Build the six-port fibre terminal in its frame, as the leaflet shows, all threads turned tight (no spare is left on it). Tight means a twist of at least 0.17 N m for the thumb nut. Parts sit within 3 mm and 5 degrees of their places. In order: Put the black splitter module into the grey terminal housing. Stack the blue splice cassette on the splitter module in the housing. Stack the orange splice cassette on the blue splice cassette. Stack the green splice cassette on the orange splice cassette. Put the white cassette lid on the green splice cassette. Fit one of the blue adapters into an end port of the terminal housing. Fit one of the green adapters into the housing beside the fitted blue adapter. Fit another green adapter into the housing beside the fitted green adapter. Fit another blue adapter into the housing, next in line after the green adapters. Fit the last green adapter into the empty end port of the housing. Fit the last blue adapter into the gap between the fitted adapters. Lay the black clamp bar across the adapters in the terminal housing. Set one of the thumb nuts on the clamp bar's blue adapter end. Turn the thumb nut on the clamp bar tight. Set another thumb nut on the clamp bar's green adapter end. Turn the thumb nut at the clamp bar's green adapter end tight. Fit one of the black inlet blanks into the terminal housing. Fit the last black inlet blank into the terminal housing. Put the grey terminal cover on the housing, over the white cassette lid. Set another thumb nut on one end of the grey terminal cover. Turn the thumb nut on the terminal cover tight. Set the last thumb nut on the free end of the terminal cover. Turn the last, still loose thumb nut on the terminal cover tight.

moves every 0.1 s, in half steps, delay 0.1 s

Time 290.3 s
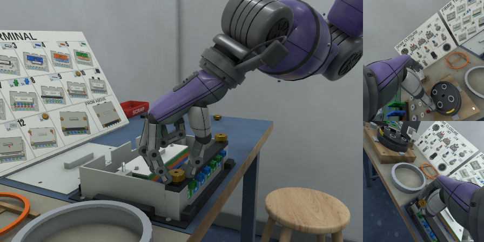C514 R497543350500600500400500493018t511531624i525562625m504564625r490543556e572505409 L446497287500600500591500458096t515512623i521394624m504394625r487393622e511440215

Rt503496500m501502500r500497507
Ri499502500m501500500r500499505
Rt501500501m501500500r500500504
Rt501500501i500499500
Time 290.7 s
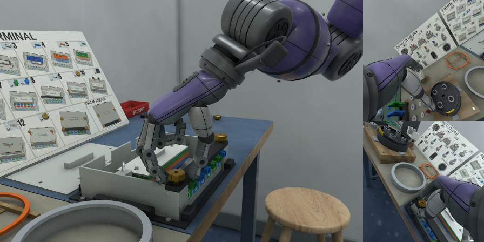C514 R497543351500600500400500493030t514525624i524570625m505569625r490540563e572505409 L446497287500600500591500458096t515512623i521394624m504394625r487393622e511440215

hold
Rr500500501
hold
R500492500
R499474502
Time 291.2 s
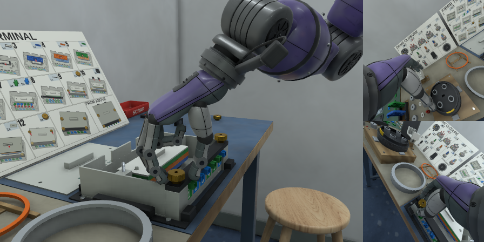C514 R497543350500600500400500493029t515525625i524569625m506569625r490540566e572505409 L446497287500600500591500458096t515512623i521394624m504394625r487393622e511440215

R497458516502502501500t500503500i500497501m500497500
R498452547501508498500t501507499i500499500m500497499
R501460578501514498500t500502500m500499500
R500474601500518500500i500499500m500499500
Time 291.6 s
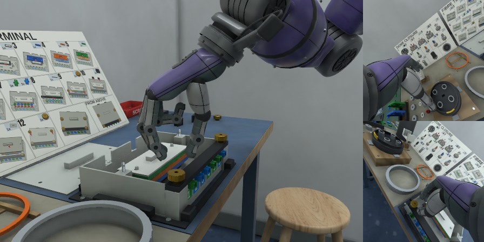C514 R497535356500600500400500496023t515529624i524567625m506566625r490540566e571504411 L446497287500600500591500458096t515512623i521394624m504394625r487393622e511440215

R501490609500518500500e541464560
R500500614500518500500e544462557
R500504614500520500500i500499500e543462551
R500508611500520500500
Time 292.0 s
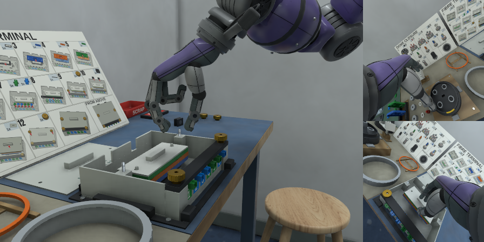C514 R497533379500600500400500509023t515528625i524566626m506566625r490540566e578497422 L446497287500600500591500458096t515512623i521394624m504394625r487393622e512440215

R500506611500518500500
R500506614500518500500
R500506611500520500500
R500506611502520501500
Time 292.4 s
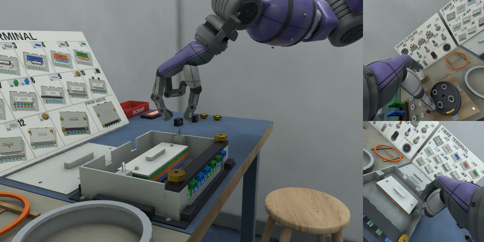C514 R497534401500600500403500522023t515528625i524566625m506566625r490540566e587490431 L446497287500600500591500458096t515512623i521394624m504394625r487393622e512440215

R500504611502520501500
R500504611500518500500
R500504614500520500500e512468520
R500506611500518500500
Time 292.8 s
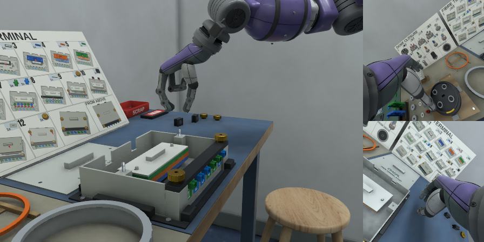C514 R496535424500600499407500535023t515528625i524566625m506566625r490540566e592484435 L446497287500600500591500458096t515512623i521394624m504394625r487393622e512440215

R499504608502518501500
R500506611503520500500
R500506611503520500500
R500510611500520500500
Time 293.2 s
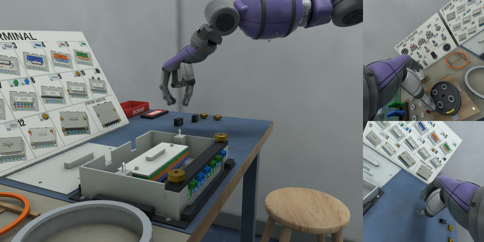C514 R496536447500600500412500548023t515528625i524566625m506566625r490540566e593479438 L446497287500600500591500458096t515512623i521394624m504394625r487393622e511440215

R501520607500518500500
R500534595502518501500
R500548575502514501500
R500552541502508501500
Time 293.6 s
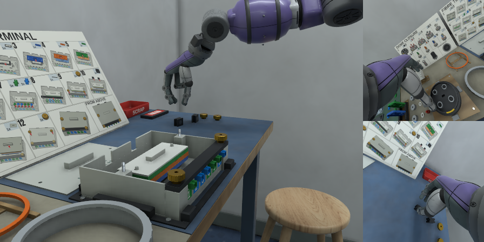C514 R496542468500600500419500559023t515528625i524566625m506566625r490540566e589479438 L446497287500600500591500458096t515512623i521394624m504394625r487393622e512440215

R500544513
R500526500
R501508498
hold
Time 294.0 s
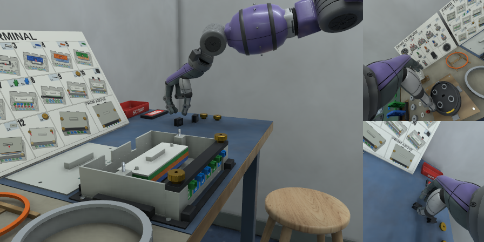C514 R496549471500600500420500560023t515528625i524566625m506566625r490540566e586482436 L446497287500600500591500458096t515512623i521394624m504394625r487393622e511440215

hold
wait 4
R498504499498502499500
R497506500
R497510500
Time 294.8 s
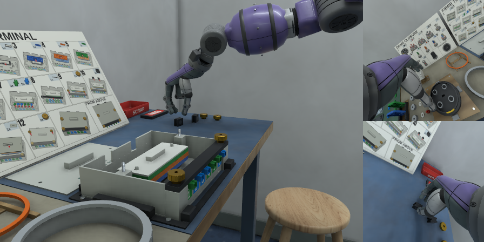C514 R496549471500600500420500561023t515528625i524566625m506566625r490540566e586482436 L446497287500600500591500458096t515512623i521394624m504394625r487393622e511440215

R500512500
R501514498
R500512500
R500512500
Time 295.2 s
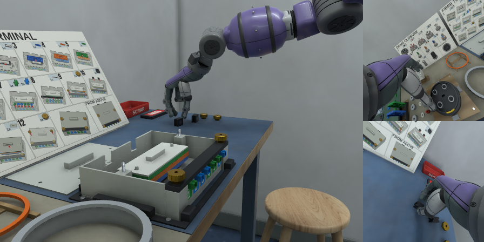C514 R496551471500600500421500561023t515528625i524566625m506566625r490540566e585483435 L446497287500600500591500458096t515512623i521394624m504394625r487393622e511440215

R500512500
R500512500
R500512500
R500508500
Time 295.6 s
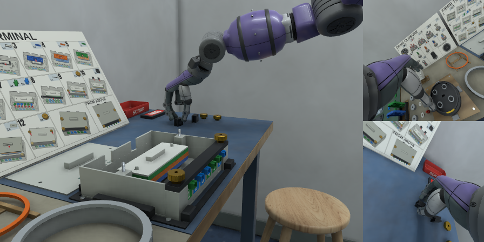C514 R496554471500600500421500561023t515528625i524566625m506566625r490540566e584484434 L446497287500600500591500458096t515512623i521394624m504394625r487393622e511440215

R500506500
R500502500
hold
hold
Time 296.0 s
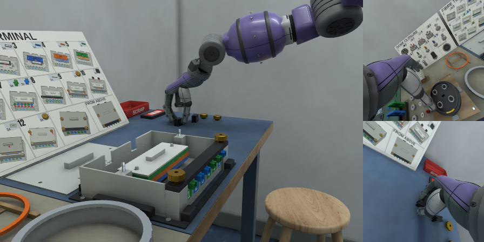C514 R496555471500600500421500561023t515528625i524566625m506566625r490540566e583485434 L446497287500600500591500458096t515512623i521394624m504394625r487393622e511440215

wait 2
Rt500505500i500495500m500496500
hold
Rt500505500i500494500m500496500
Rt500503499i500498499m500499500
Rt501511496i499495498m500495498r500500498
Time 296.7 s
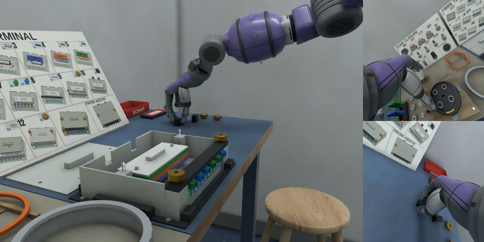C514 R496555471500600500421500561014t515532625i524561626m506562625r490540566e583485434 L446497287500600500591500458096t515512623i521394624m504394625r487393622e511440215

Rt502518494i498491497m500492497r500500497
R498494499t502522492i498489496m499489495
R498480496t502522492i498488496r500500497
R495468481500498500500t502520493r500500497
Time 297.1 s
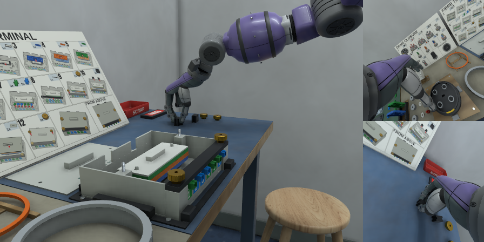C514 R496555471500600500421500561009t515536623i523559625m506560624r490540563e584485434 L446497287500600500591500458096t515512623i521394624m504394625r487393622e511440215

R485462452500496500500t502517493i498490496m500491496e511490509
R475462423500492500500t502515495i499491497m500493497r500501497
R468462404500490500500t501513495i499492497
R467466392500490500500t501513496i499493498m500494498r500501497
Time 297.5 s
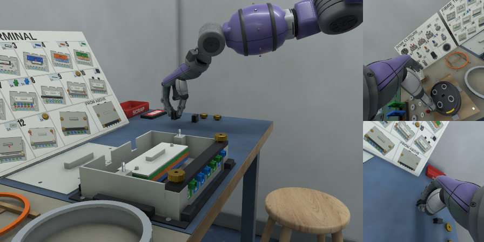C514 R493548462500600500419500559009t515536624i523559625m506560624r490541560e586483435 L446497287500600500591500458096t515512623i521394624m504394625r487393622e511440215

R468470391500490500500t501512496
R467472392498490499500m500495498r500501498
R465470391498490499500t501511497i499494498
R467470392500492500500t501510497r500501499e461516481
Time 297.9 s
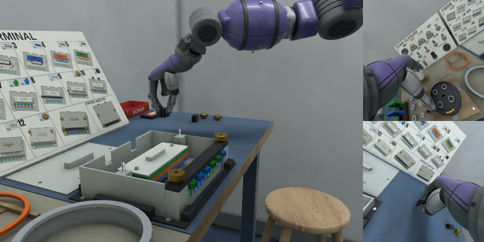C514 R487541440500600500415500553009t515535624i524559625m506560625r490542557e583487433 L446497287500600500591500458096t515512623i521394624m504394625r487393622e511440215

R467470392500490500500t501509497i499495498m500496498e458514479
R465472391500490500500e452516474
R467476392498490499500t501509497
R468490394498490499500t501510497m500495498
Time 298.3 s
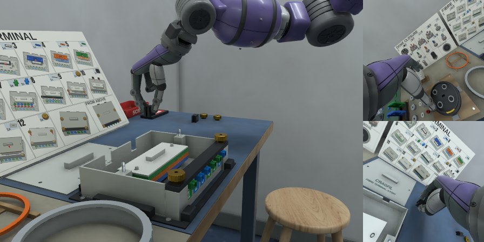C514 R480535418500600500412500547010t515535624i523559625m506560625r490543556e574490428 L446496287500600500591500458096t515512623i521394624m504394625r487393622e512440215

R471510409500492500500t501512496i499494498
R480530432500494500500t501513496i499493498m499494498
R491540464
R496536489
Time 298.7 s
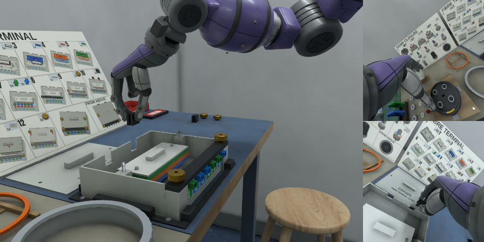C514 R474536400500600500409500542010t515535624i524559625m506560625r490543556e566495420 L446497287500600500591500458096t515512623i521394624m504394625r487393622e511440215

hold
R502506501t501511497i499494498
hold
Rt501510497m500495498
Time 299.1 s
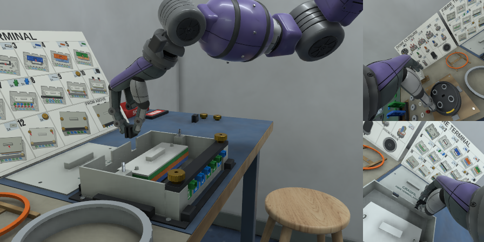C514 R474540398500600500409500542009t515535624i524559625m506560625r490543556e566496418 L446497287500600500591500458096t515512623i521394624m504394625r487393622e511440215

R500500500t500509497i499495498m500496498
Rt500508497
Ri499496499
Rt501510497
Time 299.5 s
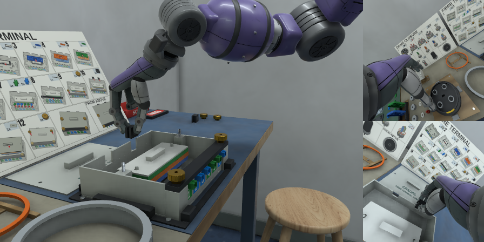C514 R474541398500600500409500542010t515534624i523559625m506560625r490543556e566496418 L446497287500600500591500458096t515512623i521394624m504394625r487393622e512440215

Rt501513496i499494498m500495498
hold
hold
R503502500502504501500
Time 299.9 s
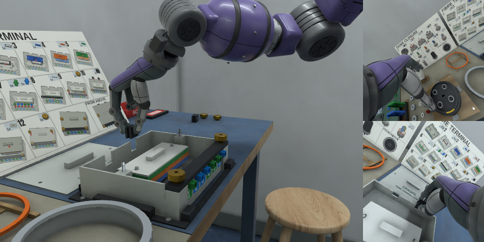C514 R474541398500600500409500542009t515535624i523559625m506560625r490543556e566496418 L446497287500600500591500458096t515512623i521394624m504394625r487393622e512440215

R503506500
R503508500
R500506500
R500506500
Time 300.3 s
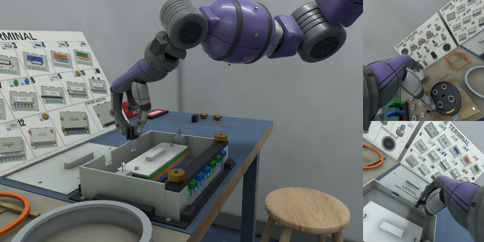C514 R474541398500600501410499543009t515535624i523559625m506560625r490543556e566497418 L446497287500600500591500458096t515512623i521394624m504394625r487393622e511440215

R500508500
R500510500
R500510500
R500510500
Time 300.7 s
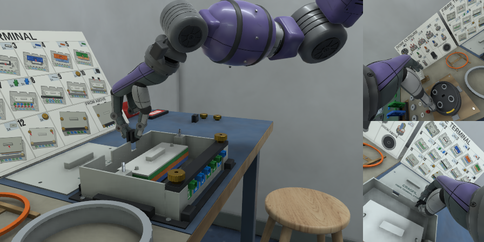C514 R474543398500600501410499543009t515535624i523559625m506560625r490543556e567498417 L446497287500600500591500458096t515512623i521394624m504394625r487393622e511440215

R500512500
R500514500
R500512500
R500508500
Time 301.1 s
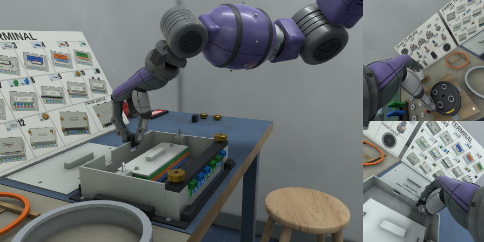C514 R474545398500600501410499543009t515535624i523559625m506560625r490543556e567498417 L446497287500600500591500458096t515512623i521394624m504394625r487393622e511440215

R500506500
R500506500
R499506502
R499506502t501511496m500494497
